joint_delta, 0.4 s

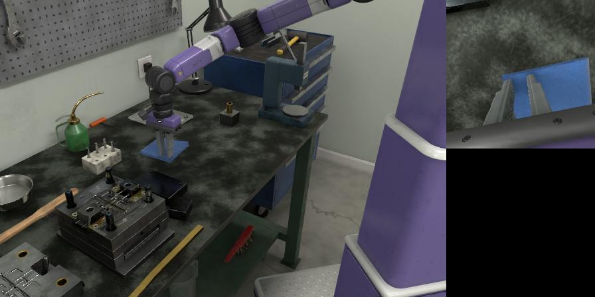R joints -54 65 -97 56 -108 71 -25, 381 602 25, 0 -1 -100, 64 77 -1, 22. Torso joints 607. Camera -808 672 734, 84 -19 -51, -22 -98 1

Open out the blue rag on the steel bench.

R491494500481500491491500
